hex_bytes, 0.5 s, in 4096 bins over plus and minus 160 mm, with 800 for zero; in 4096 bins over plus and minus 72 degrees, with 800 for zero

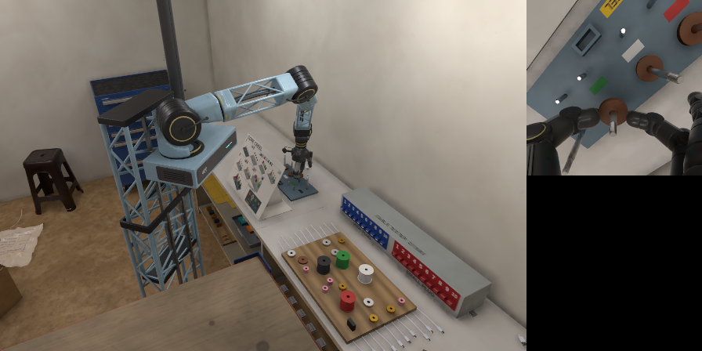R 175 1093 1742, -1 100 0, 37 1 93, 34, tips 0 -31 158, 30 111 167, 0 26 160, -30 110 167. Base. Camera 1156, -1 53 85, 100 2 0

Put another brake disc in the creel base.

7F77FF9C4800800800DF7800800800800800800800800800800800800800800800
